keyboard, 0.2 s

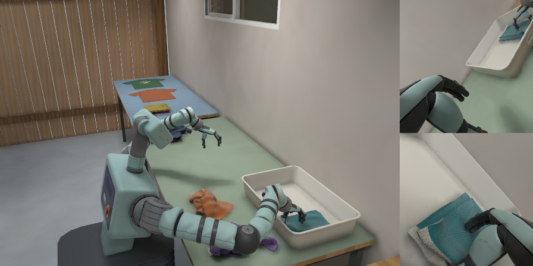R 368 900 1149, 4 100 2, 95 -4 32, 69, tips 13 -2 104, 18 80 105, 3 80 105. L 42 715 1550, 14 99 1, -99 14 -1, 62, tips 13 -2 105, 18 -76 105, 3 -77 105. Base. Camera 939, -1 38 92, 100 3 0

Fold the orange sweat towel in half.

R> a2 s1
